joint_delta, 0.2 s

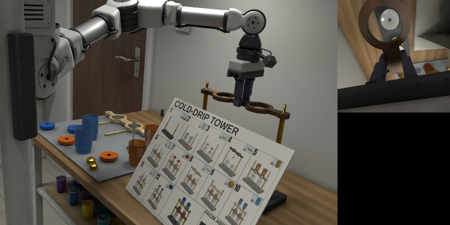R joints -14 110 93 82 70 90 -148, 747 -269 271, 0 0 -100, -99 17 0, 29. Torso joints 681. Base. Camera -218 -710 548, 77 56 -30, 60 -79 8

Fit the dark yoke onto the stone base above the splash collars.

R498485515513515480491490 B500500500
